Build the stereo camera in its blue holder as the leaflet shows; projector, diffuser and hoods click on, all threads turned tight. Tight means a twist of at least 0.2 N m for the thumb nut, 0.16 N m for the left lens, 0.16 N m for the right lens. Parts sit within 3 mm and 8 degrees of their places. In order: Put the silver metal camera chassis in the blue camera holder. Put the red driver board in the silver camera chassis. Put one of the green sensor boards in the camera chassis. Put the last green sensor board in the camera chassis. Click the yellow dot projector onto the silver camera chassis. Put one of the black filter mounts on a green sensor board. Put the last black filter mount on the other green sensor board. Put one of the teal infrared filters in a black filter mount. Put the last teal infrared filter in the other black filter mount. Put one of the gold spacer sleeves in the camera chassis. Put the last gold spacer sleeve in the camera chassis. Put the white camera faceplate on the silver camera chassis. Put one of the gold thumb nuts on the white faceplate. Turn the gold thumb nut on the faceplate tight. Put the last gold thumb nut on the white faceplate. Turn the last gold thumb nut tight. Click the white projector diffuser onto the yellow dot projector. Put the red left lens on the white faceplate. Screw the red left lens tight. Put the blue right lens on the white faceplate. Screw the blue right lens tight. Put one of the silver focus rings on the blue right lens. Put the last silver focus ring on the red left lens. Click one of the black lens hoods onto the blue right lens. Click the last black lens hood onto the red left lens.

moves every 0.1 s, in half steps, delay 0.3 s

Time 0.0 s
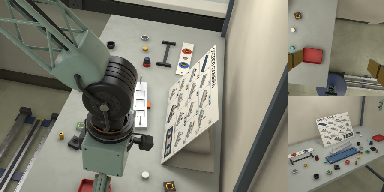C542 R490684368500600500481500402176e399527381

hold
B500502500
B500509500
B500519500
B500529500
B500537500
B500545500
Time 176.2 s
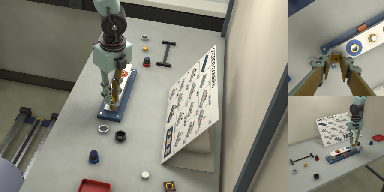C542 R484735511500600500579500562025e436542505

R499500499500584500500
R500500500500584500500
R499500499500584500500
R499500499500584500500
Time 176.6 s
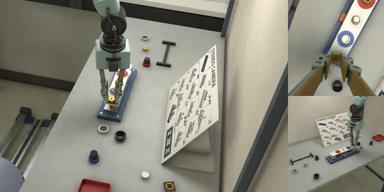C542 R484735511500600500600500506025e436542505

R499500499500584500500
R497500500500584500500
R497500500500584500500
R497500500499584501500
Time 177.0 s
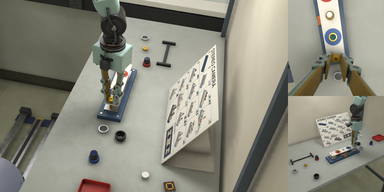C542 R484735511500600500585500447025e436542505

R497500500499582501500
R497500500500582500500
R497500500500584500500
R499500501501584501500
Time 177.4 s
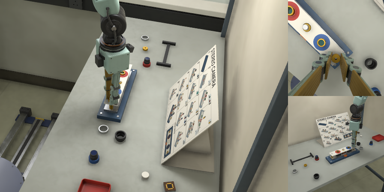C542 R484735511500600500539500408025e436542505

R499500501501584501500
R499500501500584500500
R497500503500584500500
R499500501501584501500
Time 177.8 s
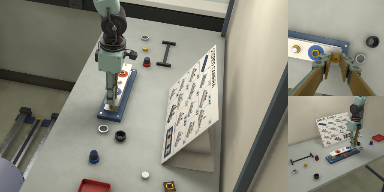C542 R484735510500600500480500402025e436542505

R499500501501584501500
R499498501500582500500
R500498503500584500500
R500498503500584500500
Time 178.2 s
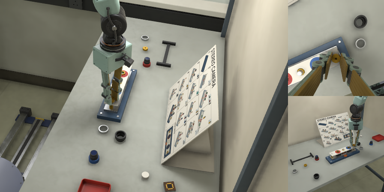C542 R484735510500600500427500432025e437542505

R500498503503584500500
R499498501501584499500
R499498501500584500500
R501498501500582500500
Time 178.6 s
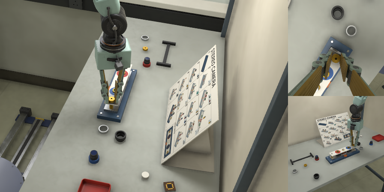C542 R484735510500600499401500486025e437542505

R501498501500582500500
R501498501501584499500
R501498501500584500500
R500498500500584500500
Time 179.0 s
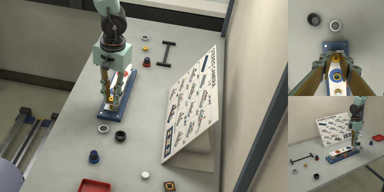C542 R484735510500600499408500539025e437542505

R500498500500572500511
R500498500501542499500
hold
hold
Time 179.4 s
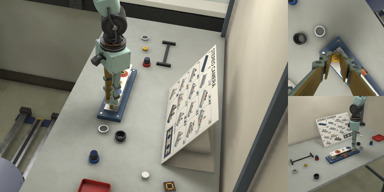C542 R484735511500600500447500585025e437542505

hold
hold
R500500500500466500500
R500500500500432500500
R500500500500414500500
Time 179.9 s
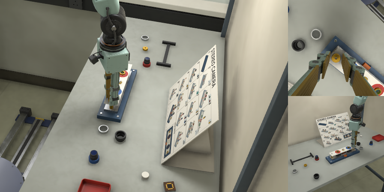C542 R484735511500600500463500593036e436542505

R500500500500414500500
R500500500500416500500
R500500500500416500500
R500500500500416500500
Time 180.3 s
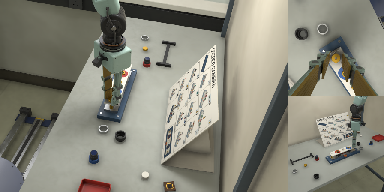C542 R484735511500600500436500577036e436542505

R500500500500414500500
R500500500500414500500
R500500500500416500500
R500500500500416500500
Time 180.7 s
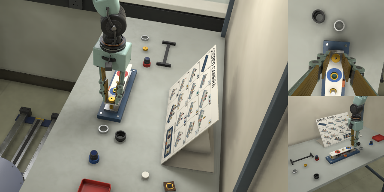C542 R484735511500600500402500518036e436542505

R500500500500416500500
R500500500500414500500
R500500500500414500500
R500500500500416500500
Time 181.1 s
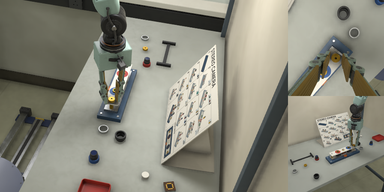C542 R484735511500600500406500465036e436542505

R500500500500416500500
R500500500500416500500
R500500500500416500500
R500500500500414500500
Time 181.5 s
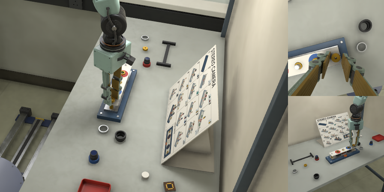C542 R484735511500600500445500417036e436542505

R500500500500414500500
R500500500500416500500
R500500500500416500500
R500500500500434500464
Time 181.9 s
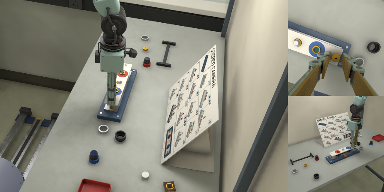C542 R484735511500600500511500401036e436542505

R500500500500466500500
hold
hold
hold
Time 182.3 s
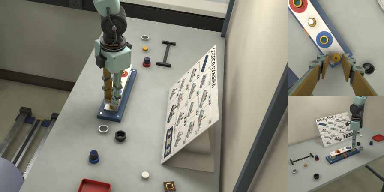C542 R483735511500600500563500423036e436542505

hold
hold
hold
R499500501500534500500
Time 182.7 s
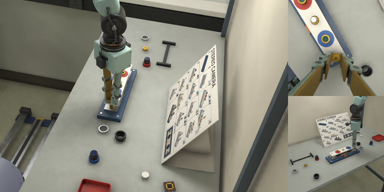C542 R484735510500600500566500425025e436542505

R500500500500570500500
R500500500500586500500
R500500500500586500500
R500500500500584500500
R500500500500586500500
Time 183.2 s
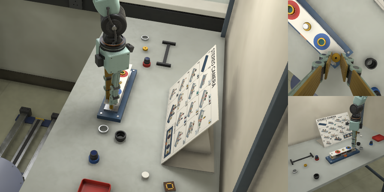C542 R483735511500600500539500408025e436542505

R500500500500586500500
R501500499500586500500
R501500499500584500500
R501500499500584500500
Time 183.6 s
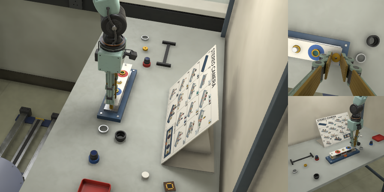C542 R483735511500600500486500401025e436542505

R499500499499586499500
R499500499499586499500
R499500499500584500500
R500500500501584501500
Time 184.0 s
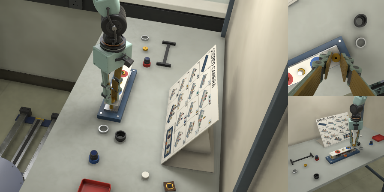C542 R484735511500600500431500428025e437542505

R499500499500586500500
R499500499499586501500
R499500499499586501500
R499500499500574500500
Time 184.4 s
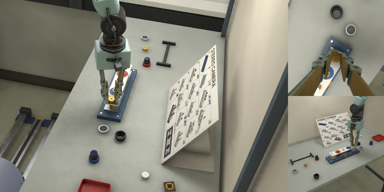C542 R484735511500600501401500489025e436542505

R500500500500468500500
R500500500500438500500
hold
hold
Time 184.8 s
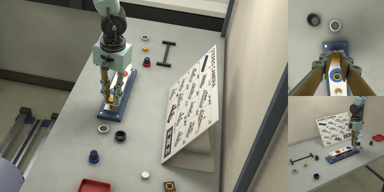C542 R484735510500600500409500541025e436542505

hold
R500500500500500500511
hold
hold
hold
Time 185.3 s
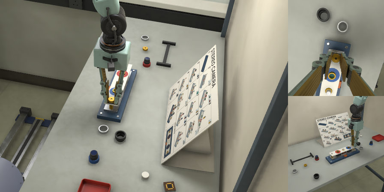C542 R484735510500600500401500513025e436542505

hold
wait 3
R501488501500500500507
R503474506500498500500
R509460527500486500500
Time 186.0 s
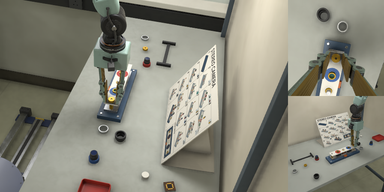C542 R484735510500600500401500513036e436542505

R518460555500474500500
R526470582499466501500
R529482596499462501500
R533494603501460501500
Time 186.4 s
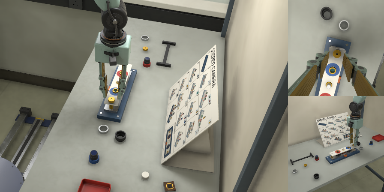C542 R484730512500600500400500510043e433539506

R534498605503460500500
R534500602503460500500
R533502603503460500500
R533502603504462499500
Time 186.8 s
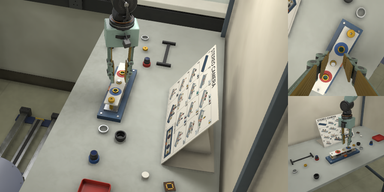C542 R491725534499600499402499480043e431539518

R532502606504462499500
R533502603504460499500
R534502605504460499500
R533502603503460497500
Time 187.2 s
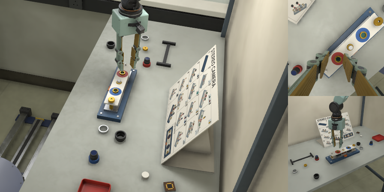C542 R497725553499600498410499456043e433544531

R534502605503460497500
R534502605504460499500
R535502603504462499500
R533502603504462499500
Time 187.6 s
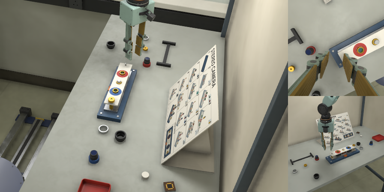C542 R503725574499600498427498432043e435551543

R533502603503460497500
R534508602503460497500
R534516602504460499500
R530534595504462499500
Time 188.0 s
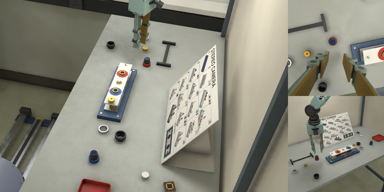C542 R511725599499600499452498412043e437559555

R526552585504462499500
R520568560503466497500
R513572534504470496500
R505556514504480496500
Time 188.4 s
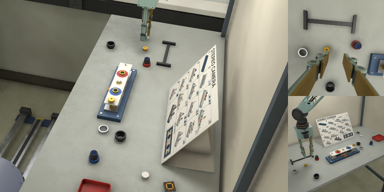C542 R517728617498600498475498403043e440572567

R504536504504490496500
R501516499
hold
hold
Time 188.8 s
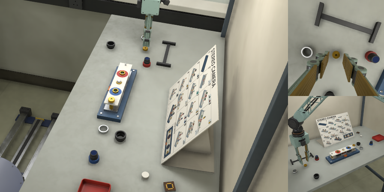C542 R519742626499600498498498400043e444584574

R500500500
R500504500
R500510500
R499520499
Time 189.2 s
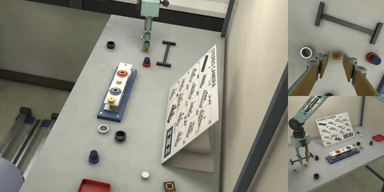C542 R519743626500600500498500400043e444585574

R497530500
R496534498500498500500
R499528499
R500520500
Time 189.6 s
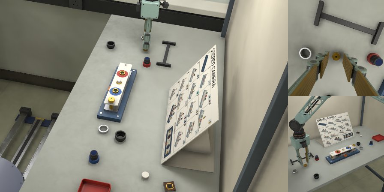C542 R519745626500600500498500400043e444586574

hold
hold
hold
R500500500500500500460
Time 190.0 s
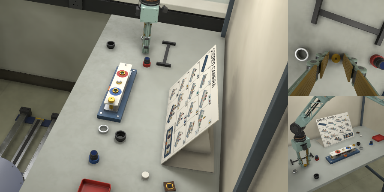C542 R519752626500600500499500400043e446589575

R500502500500500500460
R500500500500500500460
R500500500500500500467
hold
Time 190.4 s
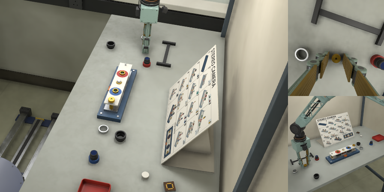C542 R519752626500600500499500400039e446589576

hold
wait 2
R499488499
R499474499500496500500
R499450496500484500500
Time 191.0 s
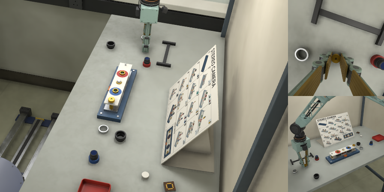C542 R519752626500600500499500400025e446589576

R499432493500474500500
R494416481501468501500
R486414470500466503500
R479424451500464503500
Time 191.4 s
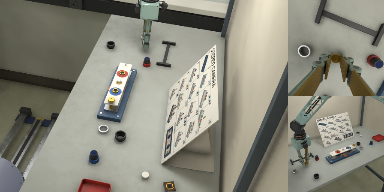C542 R519745625501600500506500400025e444586574

R473438438497464503500
R468458424497464503500
R462474415497464503500
R461490411497462503500
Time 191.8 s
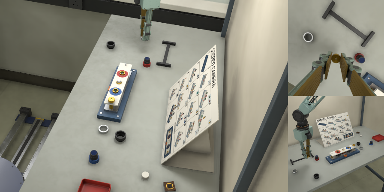C542 R516728618501600501531501405025e439571568

R461496411497462503500
R463500409497464503500
R461502411497464503500
R461506411497464503500
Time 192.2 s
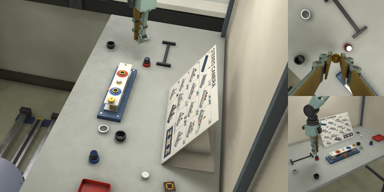C542 R509724602501600501553501415025e434558557

R464508414497464503500
R469516425497468503500
R476522441497474503500
R483524464496484501500
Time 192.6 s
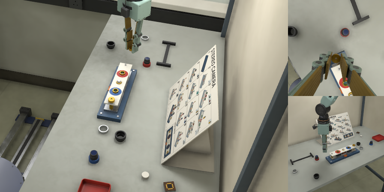C542 R500725582501600502575500434025e432550547

R492520483496492501500
R496512496
hold
R500500500500500500500
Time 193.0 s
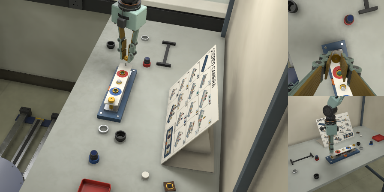C542 R496728571500600501585501447025e433548541

hold
hold
hold
R500504500
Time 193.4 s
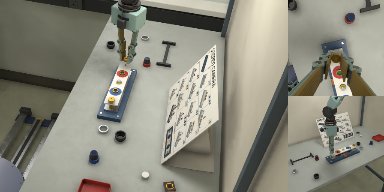C542 R496730571500600500585500448025e433549542

R499510499
R499512499
R500512500
R500510500
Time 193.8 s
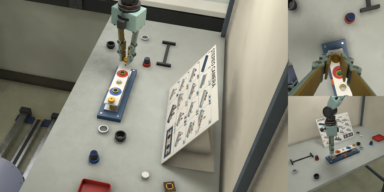C542 R496730570500600500585500448025e434549542

R500512500
R500512500
R500512500
R500508500
